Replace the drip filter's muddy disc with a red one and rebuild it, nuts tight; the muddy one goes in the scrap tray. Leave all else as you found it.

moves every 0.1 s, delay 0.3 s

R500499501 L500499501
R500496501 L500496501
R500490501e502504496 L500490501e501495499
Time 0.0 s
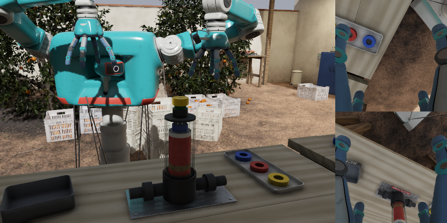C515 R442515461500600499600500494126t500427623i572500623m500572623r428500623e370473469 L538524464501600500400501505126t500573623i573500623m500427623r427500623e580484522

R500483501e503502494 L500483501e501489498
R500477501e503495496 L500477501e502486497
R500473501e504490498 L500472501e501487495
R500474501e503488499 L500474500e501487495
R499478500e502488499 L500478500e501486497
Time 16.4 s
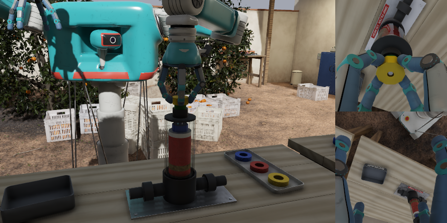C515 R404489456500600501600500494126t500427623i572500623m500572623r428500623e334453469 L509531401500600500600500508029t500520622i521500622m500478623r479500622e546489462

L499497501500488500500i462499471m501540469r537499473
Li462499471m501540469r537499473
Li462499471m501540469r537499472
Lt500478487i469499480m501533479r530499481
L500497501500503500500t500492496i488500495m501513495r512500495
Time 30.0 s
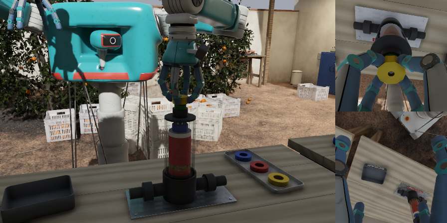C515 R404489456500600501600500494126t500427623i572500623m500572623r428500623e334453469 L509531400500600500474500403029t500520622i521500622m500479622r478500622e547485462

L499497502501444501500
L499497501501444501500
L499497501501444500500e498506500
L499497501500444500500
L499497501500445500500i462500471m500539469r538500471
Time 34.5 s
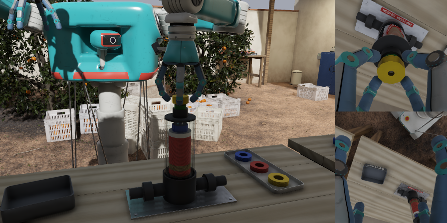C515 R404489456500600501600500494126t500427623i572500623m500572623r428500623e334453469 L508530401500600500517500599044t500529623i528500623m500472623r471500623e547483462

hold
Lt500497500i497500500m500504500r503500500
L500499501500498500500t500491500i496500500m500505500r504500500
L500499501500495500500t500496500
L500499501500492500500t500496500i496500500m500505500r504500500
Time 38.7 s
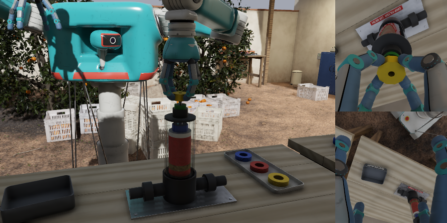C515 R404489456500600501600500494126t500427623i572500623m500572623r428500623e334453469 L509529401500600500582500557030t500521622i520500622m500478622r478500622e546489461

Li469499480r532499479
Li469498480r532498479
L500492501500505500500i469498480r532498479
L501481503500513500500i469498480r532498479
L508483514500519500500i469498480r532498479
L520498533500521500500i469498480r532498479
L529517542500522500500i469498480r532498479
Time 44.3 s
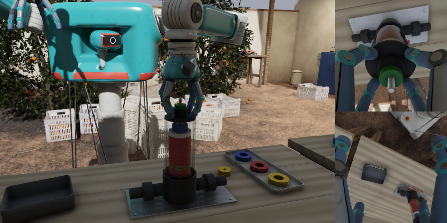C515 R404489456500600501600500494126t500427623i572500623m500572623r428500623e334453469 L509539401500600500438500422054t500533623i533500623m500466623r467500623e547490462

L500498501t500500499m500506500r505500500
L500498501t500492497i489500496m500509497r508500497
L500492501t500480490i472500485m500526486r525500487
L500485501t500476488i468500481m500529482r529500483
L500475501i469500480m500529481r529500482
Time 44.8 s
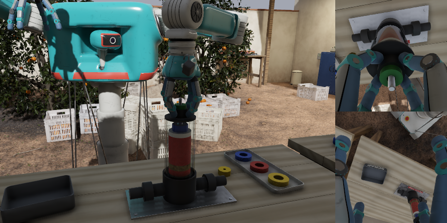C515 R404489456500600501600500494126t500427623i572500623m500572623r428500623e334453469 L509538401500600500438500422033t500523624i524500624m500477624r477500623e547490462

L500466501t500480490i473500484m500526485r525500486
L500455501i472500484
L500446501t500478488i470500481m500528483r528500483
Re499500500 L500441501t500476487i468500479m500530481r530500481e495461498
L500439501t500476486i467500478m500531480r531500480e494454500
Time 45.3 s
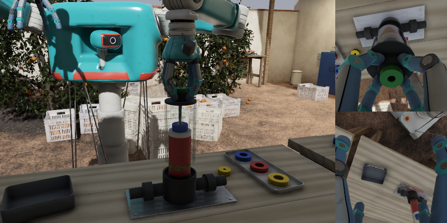C515 R404489456500600501600500494126t500427623i572500623m500572623r428500623e334453469 L509529401500600500438500422029t500521623i521500623m500479623r479500622e547485462

L500438501e490451501
L497443503500501499500i468500479r530500481e487455502
L480458509500505499500e487464504
L461481516500509500500e487480500
L453506515500512500500
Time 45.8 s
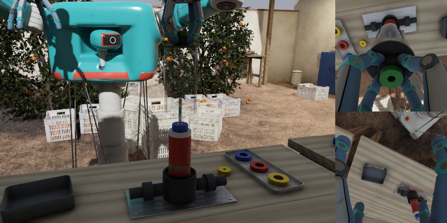C515 R404489456500600501600500494126t500427623i572500623m500572623r428500623e334453469 L509498401500600500438500422029t500521623i521500623m500479623r479500622e544464461

L453527510500513500500i467500478r531500480
L459541503500513501500
L465548497500512501500
L470551493500512500500
L472552492500511500500
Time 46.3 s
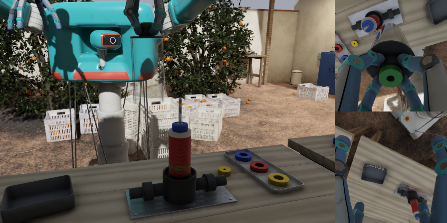C515 R404489456500600501600500494126t500427623i572500623m500572623r428500623e334453469 L490493406501600500425500433029t500521623i521500623m500479623r479500622e536456459

L473552492500510501500
L473551492499509501500
L472550494499508500500
L473548496500508500500
L480542499500506500500
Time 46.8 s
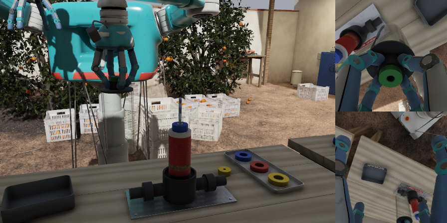C515 R404489456500600501600500494126t500427623i572500623m500572623r428500623e334453469 L471525402500600501412500453029t500521623i521500623m500479623r479500622e525471452

L487534501499503501500
L494524502
L498515501
L499509501
L500507501
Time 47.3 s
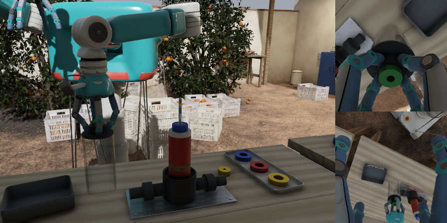C515 R404489456500600501600500494126t500427623i572500623m500572623r428500623e334453469 L460550400500600500407500463029t500521623i521500623m500479623r479500622e512485450

hold
hold
Lt500476486i467501478m500532479r532501479
hold
L501501501t500481490i473501484m500526485r525501485
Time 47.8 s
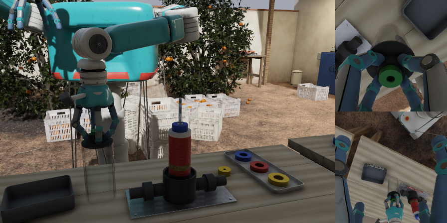C515 R404489456500600500600500494126t500427623i572500623m500572623r428500623e334453469 L459554400500600500407500463029t500521623i521500623m500479623r479500622e511488450

Lt500493497i490500496m500510496r509500496
L501500500t500501500i501500500m500499500r499500500
L501499500t500502500i502500500m500498500r498500500
L500497501t500503500i503500500m500497500r497500500
L500488501t500504500i504500500m500496500r497500500
L503476501500503500500t500510500i511500500m500490500r489500500
L517468502500517500500i509500500r491500500
L533464502500532500500
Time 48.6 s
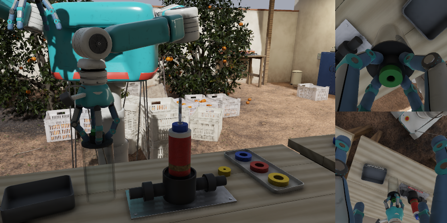C515 R404489456500600501600500494126t500427623i572500623m500572623r428500623e334453469 L459553400500600500407500463035t500524623i524500623m500476623r476500623e511488450

L545465504500542500500
L549466506501548501500
L548467506501551501500
L546471506500552501500
L548475503500552501500
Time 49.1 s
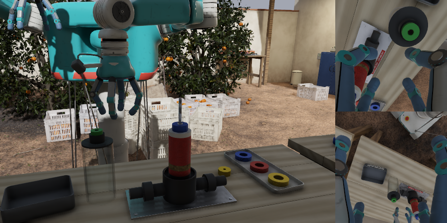C515 R404489456500600501600500494126t500427623i572500623m500572623r428500623e334453469 L475536401500600501401500514054t500534623i533500623m500467623r467500623e523479451

L549482499499551500500
L544495497498545500500
L536509496498539500500
L520523497499531500500
L506532499499524500500
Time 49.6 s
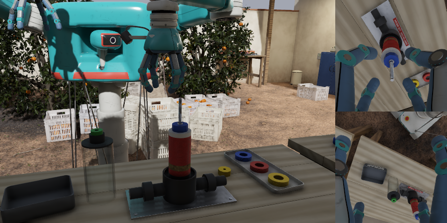C515 R404489456500600501600500494126t500427623i572500623m500572623r428500623e334453469 L501524402500600501455499589054t500534623i533500623m500466623r466500623e543473459

L499535501499521500500
L499533501500520500500
L500528501500517500500
L500521501500512500500
L500511501499506500500
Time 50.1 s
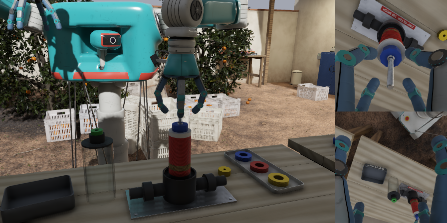C515 R404489456500600501600500494126t500427623i572500623m500572623r428500623e334453469 L509539401500600500505500600054t500534623i533500623m500466623r466500623e548479462

L500502501500502500500
L500498501
hold
Lt500496500i495500500m500504500r503500500
L500498501499498500500t500488500i488500500m500512500r511500500
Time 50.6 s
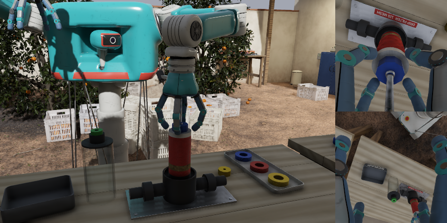C515 R404489456500600501600500494126t500427623i572500623m500572623r428500623e334453469 L509547401500600500521500598054t500534623i533500623m500466623r466500623e547484462

L500498501499496500500t500488500i488500500
L500498500500496500500t500488500i488500500m500512500r511500500
L500498500500497500500t500495500i494500500m500505500r505500500
L500498501500496500500t500500499i499500499m500499499r502500500
L500499501500491500500t500486493i480500490m500520490r518500491
L500499501500473500500t500475485i465500477m500535477r533500479
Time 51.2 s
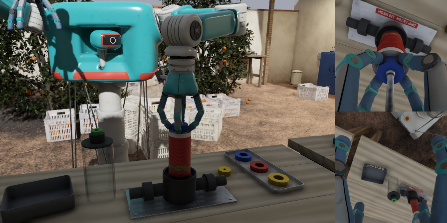C515 R404489456500600501600500494126t500427623i572500623m500572623r428500623e334453469 L509547401500600500516500599034t500522623i523500624m500476624r476500623e547484462

L500498501500454500500t500467477i457500464m500544465r542500466
L500497501501445500500t500467476i457500462m500544463r542500465
L500497501501444500500e499496499
L500497501500444500500
L501497501500445500500
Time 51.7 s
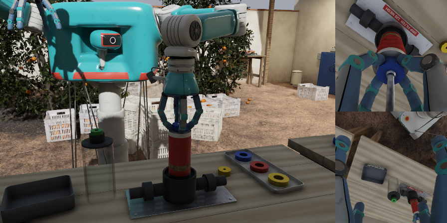C515 R404489456500600501600500494126t500427623i572500623m500572623r428500623e334453469 L509547401500600500476500597030t500520622i520500623m500477622r478500622e547484462

L501497502501444500500
L501497502501443500500
L501497502501444500500
L501497502501444500500
L500497503501444500500
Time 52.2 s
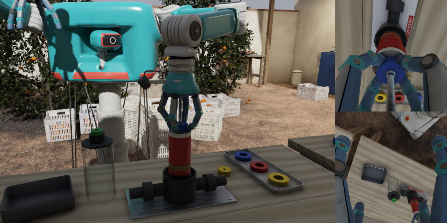C515 R404489456500600501600500494126t500427623i572500623m500572623r428500623e334453469 L509547400500600500404500527029t500520622i520500623m500478622r479500622e547484461

L500497503501444500500
L500497503501444500500
L500497503501444500500
L499497503501445501500
L499497503501445501500
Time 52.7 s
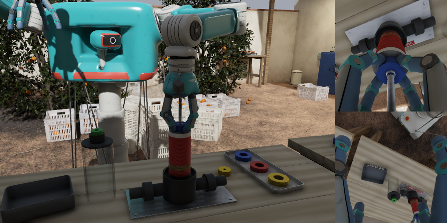C515 R404489456500600501600500494126t500427623i572500623m500572623r428500623e334453469 L509547400500600499430500429029t500520622i520500623m500478622r479500622e547484461

L499497503501445500500
L498497503501444500500
L498497503501444501500
L498497503501444501500
L498497502501444500500
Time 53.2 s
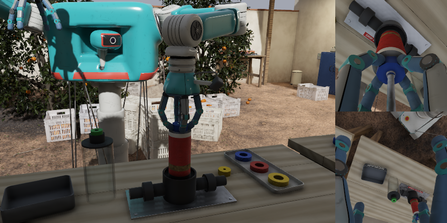C515 R404489456500600501600500494126t500427623i572500623m500572623r428500623e334453469 L509547400501600500528499404029t500520622i520500622m500478622r479500622e547484461

L498497502501444500500e500496501
L498497502500445501500
L498497502500445501500
L498497501501445500500
L498497501501448500500
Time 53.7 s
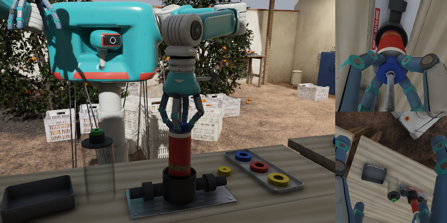C515 R404489456500600501600500494126t500427623i572500623m500572623r428500623e334453469 L509547401501600500598499478029t500520622i520500622m500478622r479500622e547483461

L498497501500468500500
L499497501499489501500
hold
L499497501500500500500
hold
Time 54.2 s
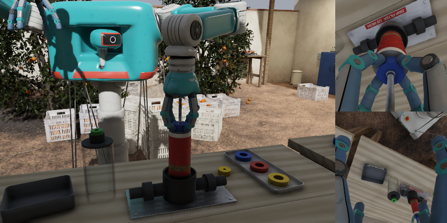C515 R404489456500600501600500494126t500427623i572500623m500572623r428500623e334453469 L509547401500600500579499561029t500520622i520500622m500478622r479500622e547483461

hold
L499497500500502500500t500475484i464500474m500536475r535500476
L500497500500505500500t500491496i486500494m500514494r514500494
L500497500499509501500t500501500i501500500m500499500r499500500
L500498500499515501500t500502500i502500500m500498500r498500500
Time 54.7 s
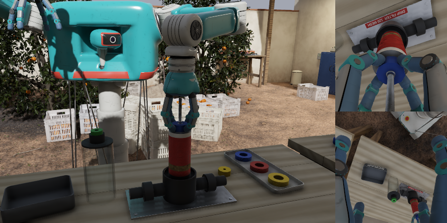C515 R404489456500600501600500494126t500427623i572500623m500572623r428500623e334453469 L509547401500600500576500564029t500520622i520500622m500478622r479500622e547483461

L500498500499532500500t500503500i502500500m500497500r497500500
L500498501499549500500t500503500i503500500m500497500r497500500
L500499501499556500500t500505500i505500499m500497500r496500500
L501500501499558500500t500505500m500497500
L500499501499559500500t500503500i504500500
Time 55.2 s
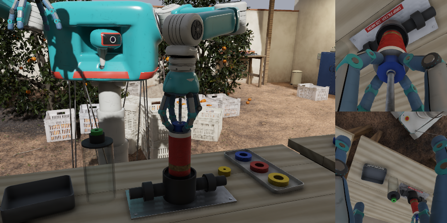C515 R404489456500600501600500494126t500427623i572500623m500572623r428500623e334453469 L509547400500600500592500539035t500524623i524500623m500475623r475500623e547483461

L500498501499558500500
L500498501499558500500
L500499501499558500500
L500499501499558500500
L500498501499558500500
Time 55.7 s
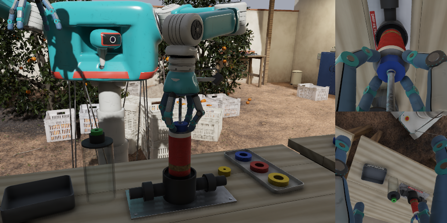C515 R404489456500600501600500494126t500427623i572500623m500572623r428500623e334453469 L509547400499600500577500436044t500529623i529500623m500472623r472500623e547483461

L500498501499558500500
L500499501499558500500
L500499501499558500500
L500498501499558500500
L500498501499559500500
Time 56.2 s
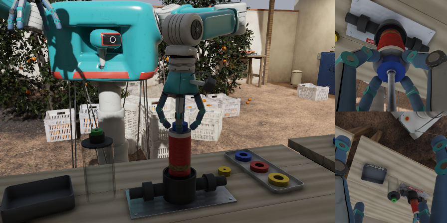C515 R404489456500600501600500494126t500427623i572500623m500572623r428500623e334453469 L509547400500600500478500403044t500529623i529500623m500472623r472500623e547484461

L500498501499558501500
L500498501499558501500
L500499501499558500500
L500499501499558500500
L500499501499558500500
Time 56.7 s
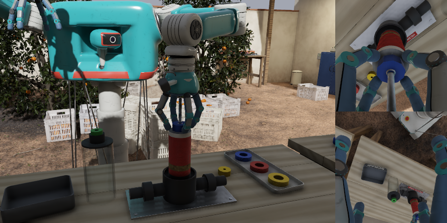C515 R404489456500600501600500494126t500427623i572500623m500572623r428500623e334453469 L509547401500600500403500477044t500529623i529500623m500472623r472500623e547484462

L501498501499558500500
L501498501499559500500
L500498501499559500500
L500499501499554500500
L500499501500533500500
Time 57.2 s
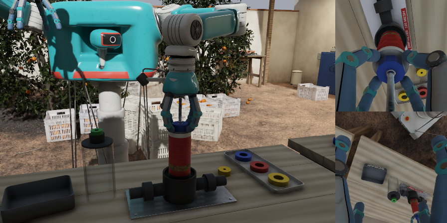C515 R404489456500600501600500494126t500427623i572500623m500572623r428500623e334453469 L509547401500600500435500576044t500529623i529500623m500472623r472500623e547484462

hold
L500498501500502500500
hold
hold
L500499500500497500500t500497500i496500500m500503500r503500500
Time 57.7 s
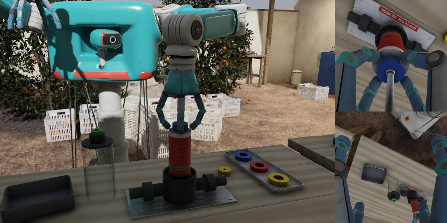C515 R404489456500600501600500494126t500427623i572500623m500572623r428500623e334453469 L509547401500600500504500600044t500529623i529500623m500472623r472500623e547484462

L500499500500495500500t500496500i495500500m500504500r504500500
L499498501500493500500t500496500m500504500
L500498501500487500500t500496500i495500500m500504500r504500500
L500498501500469500500t500496500i495500500m500504500r504500500
L500499501500451500500t500496500i495500500m500504500e500497499
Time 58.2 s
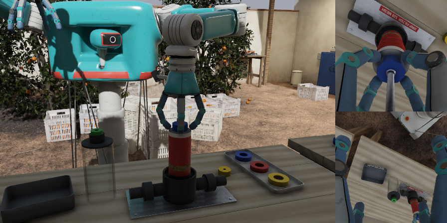C515 R404489456500600501600500494126t500427623i572500623m500572623r428500623e334453469 L509547400500600500501500600040t500527623i527500623m500473623r473500623e547484461

L500499501501443500500t500501500i501500500m500499500r502500500
L500498501501442500500t500487494i481500491m500519491r518500492
L500499501501442500500t500475485i465500476m500535477r534500478
L500499501501442500500t500468478i457500464m500543465r542500466
L500498501501442500500t500469478i458500464m500542465r541500465
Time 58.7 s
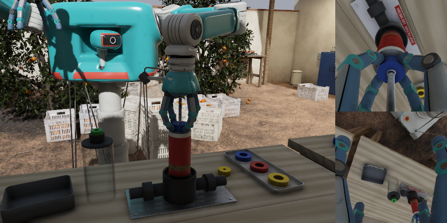C515 R404489456500600501600500494126t500427623i572500623m500572623r428500623e334453469 L509547400500600500447500585034t500523623i523500624m500476623r476500623e547483461

L500498501501441500500t500469478
L500497501500441499500
L500497501500442499500
L500497501501441500500
L500497501501441501500
